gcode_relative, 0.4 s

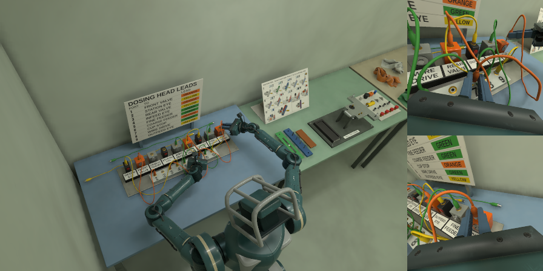R 728 -280 114, 74 53 -42, 58 -81 0, 13. L 615 -55 72, 75 -52 -42, -57 -82 1, 13. Base. Camera -211 456 1451, 53 -34 -77, -47 -88 7

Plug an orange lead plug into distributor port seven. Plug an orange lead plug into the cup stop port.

T1 G91 G1 X10.6 Y-0.2 Z-8.8 A0.0 B-0.2 C0.1 S8.2
T2 G91 G1 X5.8 Y0.1 Z-12.6 A0.0 B0.0 C0.0 S8.1
